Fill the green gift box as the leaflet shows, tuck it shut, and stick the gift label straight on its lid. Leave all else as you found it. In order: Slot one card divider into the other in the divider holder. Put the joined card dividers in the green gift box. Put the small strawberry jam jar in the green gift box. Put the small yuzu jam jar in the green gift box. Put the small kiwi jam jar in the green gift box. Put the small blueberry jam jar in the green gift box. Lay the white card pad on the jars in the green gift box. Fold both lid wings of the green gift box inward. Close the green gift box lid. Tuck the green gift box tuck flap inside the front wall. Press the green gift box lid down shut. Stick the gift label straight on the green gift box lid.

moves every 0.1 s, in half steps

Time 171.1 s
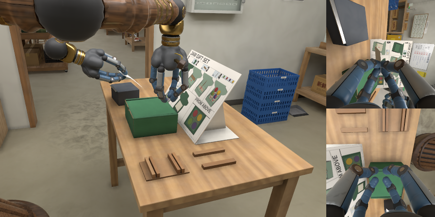C525 R508577452499600500411499546024t500478679i522500679m500521679r478500679e461501358 L460575507582543537499436577004t500512679i512500678m500488679r488501678e373516576

L559496413501506498500i498500499m500503499r505501498e578518438
L561502414501508498500e571516437
L559510418498508499500t500496498i497500498m500504498r505499498e562516438
L557514423498510499500i496500498m500505497r506499497
L553516430500510500500
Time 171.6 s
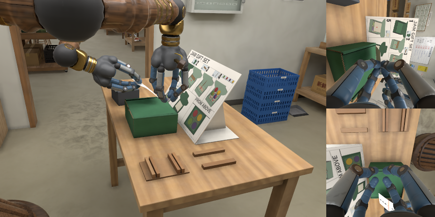C525 R508576452500600500411499546024t500478679i522500679m500521679r478500679e461501358 L478577484585543532504436577004t500512679i512500678m500488679r488500679e392521559

L539512449500508500500
L523508468
R497498501 L510504485
Li497500498m500503498r505500497
Li498500499
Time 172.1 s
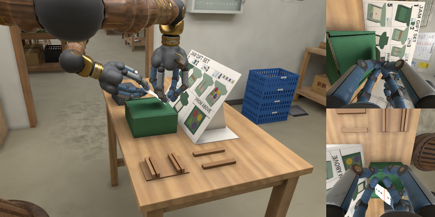C525 R508576452500600500411499545024t500478679i522500679m500521679r478500679e461501358 L485580476586543529506436576004t500512679i512500678m500488679r488500679e397523552

Lt500497498m501503499
Lr504500498
Li497500498m500504498
R496502509t500505500i495500500m500495500r505500500 L497504501500502500500
R493506523 L499514502
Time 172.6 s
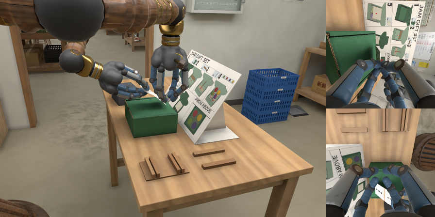C525 R507577453499600501411499546022t500479679i521500679m500521679r479500679e461501359 L484580476586543528507436576004t500512678i512500678m500488679r488500679e397523553

R490514548499500497500t500505500i495500500r505500500 L499522502499502502500i497500499
R487522572500500496500t500501499i499500499m500499499r501500499 L496526500498502510500
R483528588t500504498i494500497m500495497r505500497e499514581 L492526499496502516500
R484530586501500496500t500502500i498500500m500498500r502500500e497512585 L488526498493500519500
R483530571t500501499i498500499m500498499r502500499 L486524497492500521500
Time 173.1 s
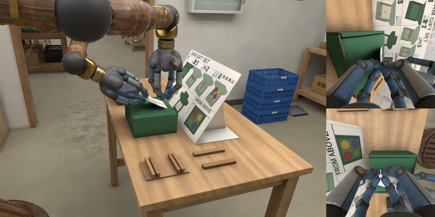C525 R504584472501600500411501545009t500485678i514500677m500514677r485500677e461504376 L483588475581552526514439578004t500512678i512500678m500488679r488500679e396525553

R482534547501500496500t500503499i495500498m500495498r505500498 L487520495494500521500
R482536530t500500501i500500501m500500501r500500501 L491514495496500516500
R485532518t500500501i499500500m499500500r500500501 L495504496
R489522511t500503499i495500498m500496498r504500498
R494510504t500500501i501500501m500501501r500500501
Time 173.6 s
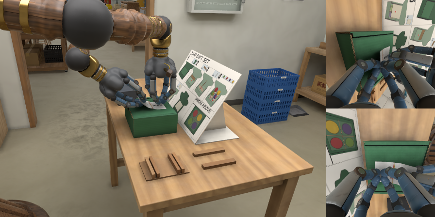C525 R501593481502600501411502545007t500486678i513500678m500513677r487500678e460510384 L481592475575562524521444580004t500512678i512500678m500488679r488500679e395525554

Rt500502499i498500499m500498499r502500499
Ri498500499r502500499
Rt500499500i501500501m500501501r499500501
R498500499
R499504502
R499506502
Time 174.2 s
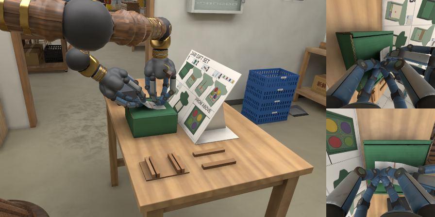C525 R501594482503600501411502545009t500486678i514500679m500514679r486500679e460510384 L481592475575562524521444580004t500512678i512500678m500488679r488500679e395525554

R498506499
R498506499
R498504499
R498506499
R498508499i501500500
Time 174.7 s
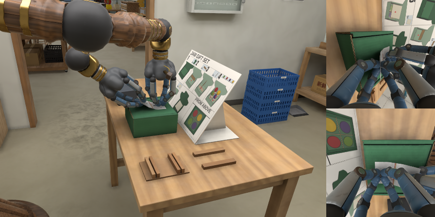C525 R501595482503600501411502546009t500486678i513500679m500514679r486500679e460511385 L481592475575562524521444580004t500512678i512500678m500488679r488500679e395525554

R498508499
R498510499
hold
Ri501500501
Rt500500501
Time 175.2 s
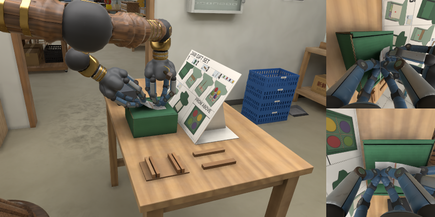C525 R501595482503600501411502546009t500486678i514500678m501514678r486500679e460511385 L481592475575562524521444580004t500512678i512500678m500488679r488500679e395525554

Rm499500501
hold
hold
hold
Rt500499500 Lt500498499i499500499m500502499r502500499
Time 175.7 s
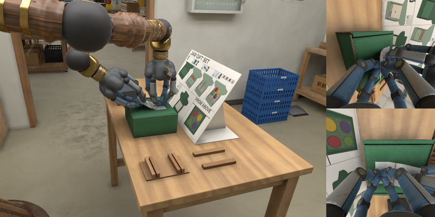C525 R501595482503600501411502546008t500486679i514500679m501514679r486500679e460511385 L481592475575562524521444580004t500512678i512500678m500488679r488500679e395525554

Ri502500501m498501500 Lt500501500i499500500m500501500r501500500
Rr499499500 Li501500500m500499500r499500500
Rt500499501i502500501 Lt500502500i502500500m500498500r498500500
R497510497m499501501 Lt500502500i503500500m500497500r497500500
Rt500498501 Lt500503500i504500500m500497500r497500500
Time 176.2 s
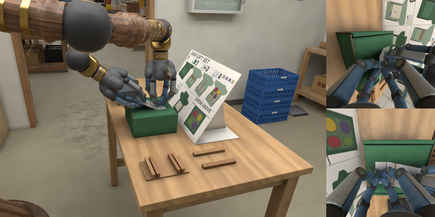C525 R501595482503600501411502546008t500487679i514501679m499514679r486500679e460511385 L481592475575562524521444580009t500514679i514500678m500486679r486501679e395525554

R496510499i502499501r499500501 Lt500503500i504500500m500497500r497500500
Rm500501501 Li504501500
Li504501501
Rt500498501m500502501 Li504502501
hold
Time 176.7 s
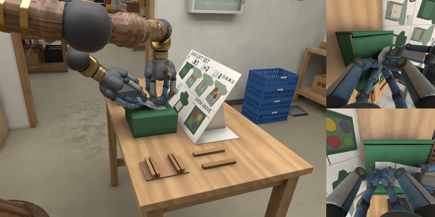C525 R501595482503600501411502546008t500486679i514500679m499513679r486499679e460511385 L481592475575562524521444580015t500517679i517499678m500483679r483501679e395525554

Ri503499501
Rt500497501
Rr498501500 Li503502501
Ri502499502r498501501 Li500501501
Rm500503502 Li499499500
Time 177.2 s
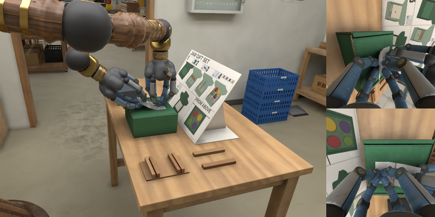C525 R501595482503600501411502546008t500486678i514500678m500513678r486499678e460511385 L481592475575562524521444580015t500517679i519501679m500483679r483501679e395525554

Rt500498502r499501501 L496500499i498499500m500499500
L487498495
Rr499501501 L476498491r499499500
Rm501503501 L471498491t500501500e500502500
Ri503499501 L469498490t500504500i503500500m500497500r496500500e503498499
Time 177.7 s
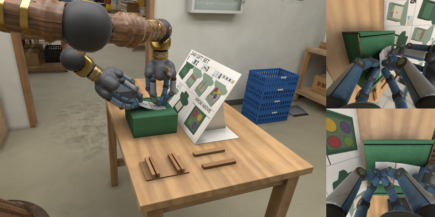C525 R501595482503600501411502546008t500486679i514500679m499514679r485500679e460511385 L477591474575562524521444580016t500517679i518500679m500482679r483500679e395525554

L466498489
Rm501503501 L458500486
L444504483500498500500r499500500
L442516484498498499500
Rt500497501 L461538489498498499500
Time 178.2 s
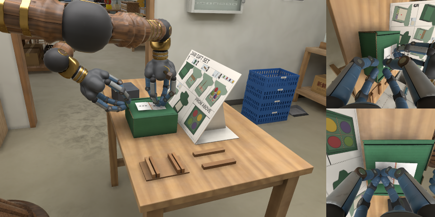C525 R501595482503600501411502546009t500486679i514500679m500515679r486501679e460511385 L464593470575561524520444581022t500521679i521500679m500479679r479500679e394529553

L482558495
Rm501502501r499500500 L495558496
L503548499
L507530503
L511512504
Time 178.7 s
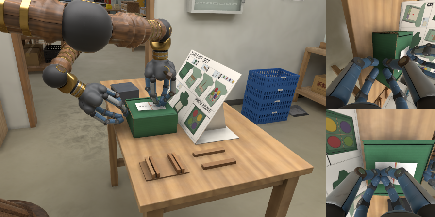C525 R501595482503600501411502546009t500486679i514500679m500515679r485500679e460511385 L463606469575561524519444581022t500521679i521500679m500479679r479500679e392536551

hold
Rr500499501
Lt500501501
hold
R495510496 Lt500502502
R487512495
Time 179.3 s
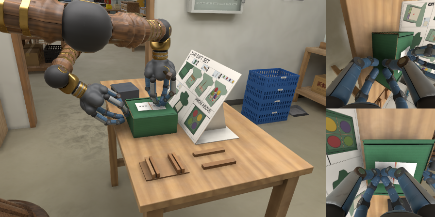C525 R501595482503600501411502546010t500485679i515499679m501515679r486500679e460511385 L464607470575562524519445581020t500519678i521500679m500479679r479500679e392536551

R478512491m500501501 Lt500503502
R472512489t500499501
R472512489r499501500 Lt500504502
R471512491i502501502m500502502
R469512490i503502502r499501500
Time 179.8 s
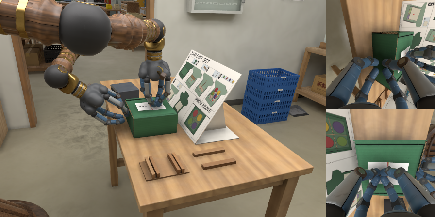C525 R496595480504600501411503546008t500485679i513498678m500512678r486499679e460512381 L463607470575562524519445581020t500519679i521500679m500479679r479500679e392536551

R469512490t500500501r500501500 Lt500505502
R469512490t500501500i505503503
R469512490m501505503e500502494
R469512492i504502502m501505502e500506496 L502500501
R471512491t500499500e500508496 Lt500505502
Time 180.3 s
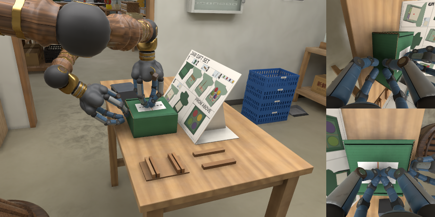C525 R488595478504600501411503545007t500486679i513500679m499513679r485500679e460512377 L463607470575562524519445581021t500520679i521500679m500479679r479500679e392536551

R471512491i505502502m501506502e498512493
R471512491t500499500e498512493
R471512491m502506502
R472512494 Lt500506502
R477510493
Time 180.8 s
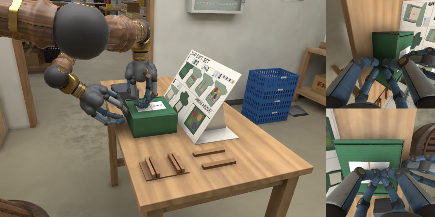C525 R483595476504600501411503546009t500486679i513500679m500514679r486500679e460512374 L463607470575562524519445581021t500520679i521500679m500479679r479500679e392536551

R482510495i506501502
R491506496
R496492499m501504502
R499474497t500495500i509500502m501508502r495500500 L497498503
R502458494t500490500i510499500m500510500r490500500 L484492507t500505503
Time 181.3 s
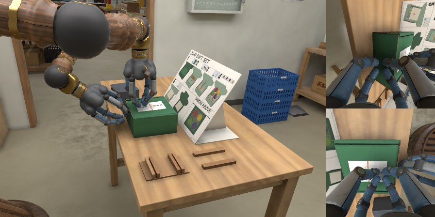C525 R482592476503600501411502545018t500483679i521501680m501520680r484500679e461512373 L463607470575562524520445581024t500523679i521500679m500479679r479500679e392536551

R506450485t500486500i511499499m499512499r485500500 L469488514e492488516
R514450463t500484500i513499499m499513499r483500500 L459484523501500496500t500499500
R521452440e502472449 L460480538503500493500t500496498
R524454421e500470434 L462476560506500485500t500496498
R527452412 L465472579508498479500t500497499
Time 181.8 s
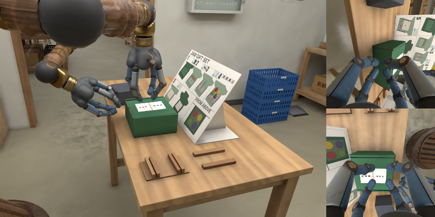C525 R488579461503600501411502545049t500465679i535500679m500534679r466500679e461504361 L453601482580554526515441579023t500522679i521500679m500479679r479500679e386532560

R528452410 L467468590508498479500
R529452413 L472464596507500481500
R527454418e489474440 L482458598505500487500e441434563
R522460427e489474451 L493456596503498493500e443424559
R517470444e491484467 L500454590e441422552
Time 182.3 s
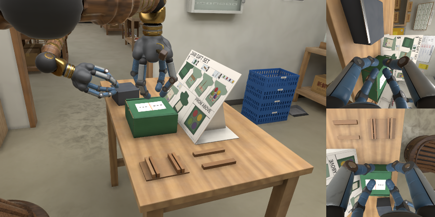C525 R496567439503600501411502545050t500465679i535500679m500534679r465500679e458497340 L448590508586543528507436577022t500521679i521500679m500479679r479500679e370516578

R509482465 L501458580e442428544
R504490484 L501468558e458440531
L501480537
L502490518
hold
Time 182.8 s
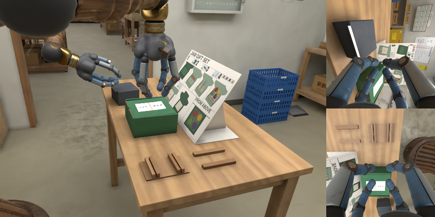C525 R497565436503600501411502545050t500465679i535500679m500534679r465500679e457496337 L449584520586543528507436577022t500521679i521500679m500479679r479500679e359503586

hold
hold
hold
hold
hold
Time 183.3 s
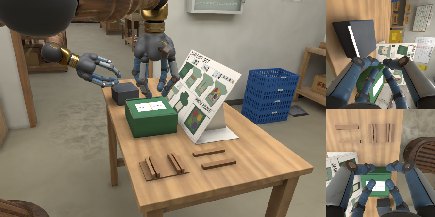C525 R497565436503600501411502545050t500465679i535500679m500534679r465500679e457496337 L449584520586543529506436577022t500521679i521500679m500479679r479500679e359503586

hold
hold
hold
hold
hold
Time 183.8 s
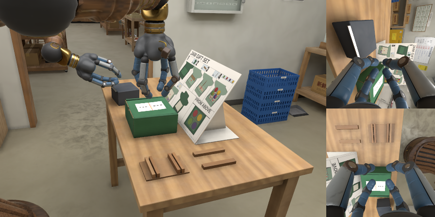C525 R497565436503600501411502545050t500465679i535500679m500534679r465500679e457496337 L449584520586543529506436577022t500521679i521500679m500479679r479500679e359503586

done
